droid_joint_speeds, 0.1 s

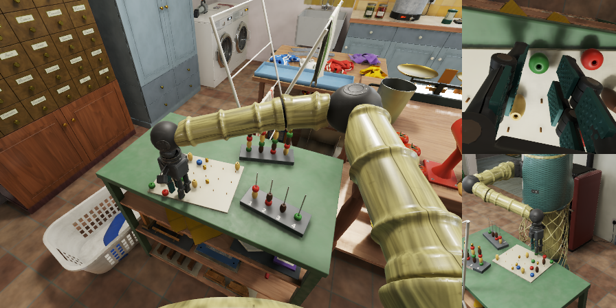R joints 95 11 76 101 92 76 -58, 629 182 62, 0 0 -100, 54 84 0, 33. Torso joints 626. Base. Head 0 43. Camera 133 0 681, 74 0 -68, 0 -100 0

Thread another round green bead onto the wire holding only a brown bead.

[-0.07, -0.02, -0.08, -0.02, -0.08, -0.08, 0.01, 0.70, 0.000, 0.000, 0.000, 0.00, 0.00, 0.00]
